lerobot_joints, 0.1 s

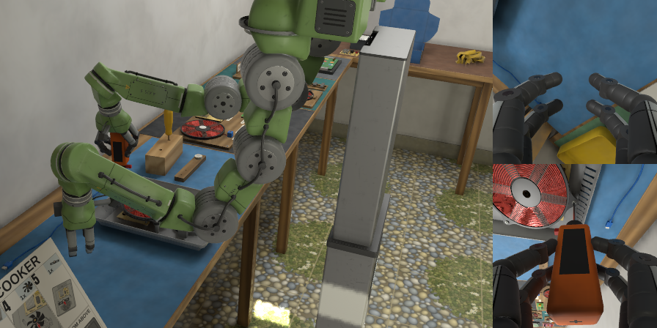R joints -23 22 46 36 108 136 134, 592 -71 207, 7 -35 -94, 98 21 0, 34, tips 17 -25 145, 18 25 145, -18 26 145, -18 -25 145. L joints 25 5 13 103 134 152 49, 475 309 160, 20 -21 -96, -61 74 -29, 30, tips 19 23 147, 18 -23 147, -18 -23 146, -18 23 147. Torso joints 806. Base. Camera -193 1188 925, 27 -85 -46, -94 -33 6
{"right_j1.pos": -23.3, "right_j2.pos": 21.8, "right_j3.pos": 46.0, "right_j4.pos": 36.0, "right_j5.pos": 107.5, "right_j6.pos": 136.4, "right_j7.pos": 134.4, "right_grip.pos": 27, "right_thumb_x.pos": 17.3, "right_thumb_y.pos": -25.4, "right_thumb_z.pos": 145.4, "right_index_x.pos": 18.4, "right_index_y.pos": 25.1, "right_index_z.pos": 145.2, "right_middle_x.pos": -18.4, "right_middle_y.pos": 25.7, "right_middle_z.pos": 145.3, "right_ring_x.pos": -18.4, "right_ring_y.pos": -24.8, "right_ring_z.pos": 145.5, "left_j1.pos": 25.3, "left_j2.pos": 4.7, "left_j3.pos": 13.2, "left_j4.pos": 103.2, "left_j5.pos": 134.0, "left_j6.pos": 152.1, "left_j7.pos": 49.1, "left_grip.pos": 24, "left_thumb_x.pos": 18.7, "left_thumb_y.pos": 23.3, "left_thumb_z.pos": 146.7, "left_index_x.pos": 18.4, "left_index_y.pos": -22.6, "left_index_z.pos": 146.5, "left_middle_x.pos": -18.4, "left_middle_y.pos": -22.5, "left_middle_z.pos": 146.2, "left_ring_x.pos": -18.4, "left_ring_y.pos": 22.7, "left_ring_z.pos": 146.6, "t1.pos": 805.6, "forward.pos": 0.0, "left.pos": 0.0, "turn_left.pos": 0.0}

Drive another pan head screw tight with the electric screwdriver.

{"right_j1.pos": -23.3, "right_j2.pos": 21.8, "right_j3.pos": 45.4, "right_j4.pos": 36.1, "right_j5.pos": 107.8, "right_j6.pos": 136.0, "right_j7.pos": 135.1, "right_grip.pos": 15, "right_thumb_x.pos": 18.1, "right_thumb_y.pos": 13.5, "right_thumb_z.pos": 124.8, "right_index_x.pos": 19.4, "right_index_y.pos": -27.8, "right_index_z.pos": 108.0, "right_middle_x.pos": -17.4, "right_middle_y.pos": -28.0, "right_middle_z.pos": 108.5, "right_ring_x.pos": -17.4, "right_ring_y.pos": 27.4, "right_ring_z.pos": 112.2, "left_j1.pos": 25.3, "left_j2.pos": 4.8, "left_j3.pos": 13.2, "left_j4.pos": 103.1, "left_j5.pos": 133.9, "left_j6.pos": 152.1, "left_j7.pos": 49.2, "left_grip.pos": 24, "left_thumb_x.pos": 18.7, "left_thumb_y.pos": 22.5, "left_thumb_z.pos": 146.7, "left_index_x.pos": 18.4, "left_index_y.pos": -22.2, "left_index_z.pos": 146.5, "left_middle_x.pos": -18.4, "left_middle_y.pos": -22.2, "left_middle_z.pos": 146.2, "left_ring_x.pos": -18.4, "left_ring_y.pos": 22.2, "left_ring_z.pos": 146.7, "t1.pos": 805.4, "forward.pos": 0.0, "left.pos": 0.0, "turn_left.pos": 0.0}
